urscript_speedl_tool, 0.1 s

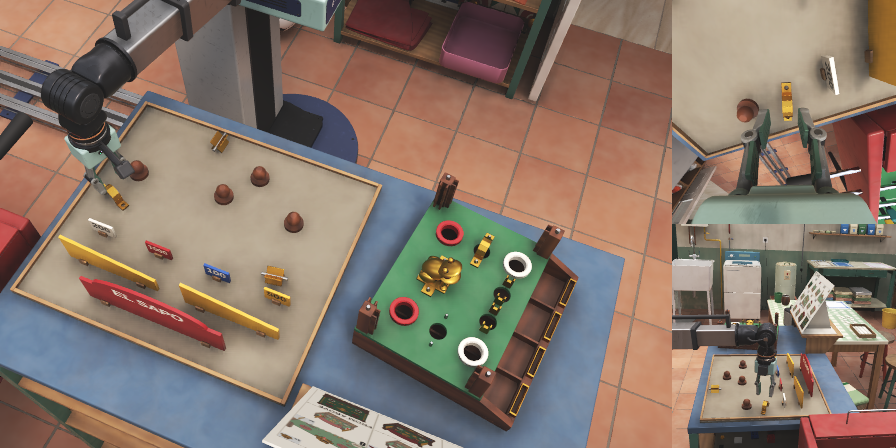R -383 1067 714, 1 100 0, -67 0 -75, 36. Base. Camera 1147, 3 86 50, 100 -4 0

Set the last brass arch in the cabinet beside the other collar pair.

speedl(in_tool([-0.015, 0.009, 0.001, 0.00, 0.00, 0.00]), a=5)
rq_move(159)
set_base([0.000, 0.000, 0.00])
